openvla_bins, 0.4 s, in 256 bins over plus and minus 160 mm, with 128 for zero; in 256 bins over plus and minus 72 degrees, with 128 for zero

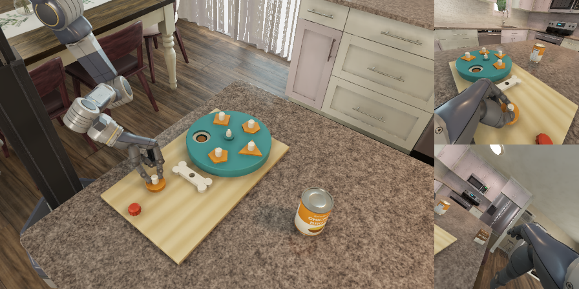R -432 59 622, 54 81 24, 59 -16 -79, 96, tips 15 -12 123, 21 106 124, 4 106 125, -13 107 122, -28 104 102. L -166 82 867, 32 94 12, -87 34 -34, 6, tips 15 -30 125, 16 -60 127, 6 -44 74, -10 -40 66, -22 -39 60. Base. Camera 720, 0 -70 -71

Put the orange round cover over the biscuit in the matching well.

128 128 128 128 128 128 255 128 128 128 128 128 128 128 128 128 128 128 128 128 128 128 133 109 118 129 128 127 0 129 121 125 129 135 125 128 128 125 128 128 125 129 128 125 128 128 128
